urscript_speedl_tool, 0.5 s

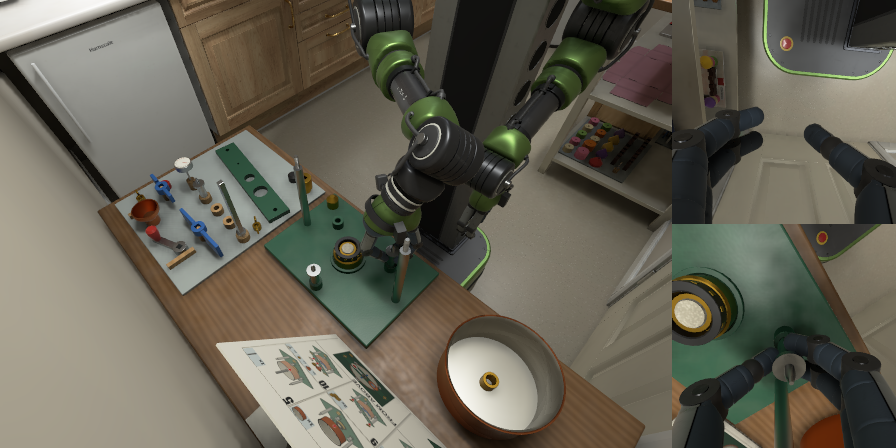R 73 560 352, 5 100 1, 97 -5 23, 4, tips 0 -11 144, 12 9 146, -12 11 146. L 297 701 518, 0 100 0, 72 0 70, 34, tips 0 26 146, 12 -25 147, -12 -25 147. Base. Camera 1429, -3 80 60, 100 4 0

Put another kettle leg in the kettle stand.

speedl(in_tool([0.000, 0.000, 0.002, 0.00, 0.00, 0.00]), a=5) # right
rq_move(255) # right
set_thumb([0.000, 0.000, 0.000]) # right
set_index([0.000, 0.000, 0.000]) # right
set_middle([0.000, 0.000, 0.000]) # right
speedl(in_tool([0.000, 0.000, 0.000, 0.00, 0.00, 0.00]), a=5) # left
rq_move(186) # left
set_thumb([0.000, 0.000, 0.000]) # left
set_index([0.000, 0.000, 0.000]) # left
set_middle([0.000, 0.000, 0.000]) # left
set_base([0.000, 0.000, 0.000])
